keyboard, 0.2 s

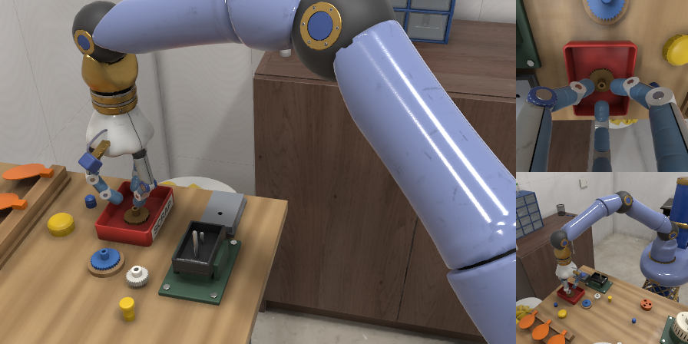R -196 542 684, -1 100 0, -73 -1 68, 22, tips 0 -19 147, 17 10 147, -16 9 147. Camera 600, -1 60 80, 100 1 0

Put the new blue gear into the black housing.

> a8 r17 s30
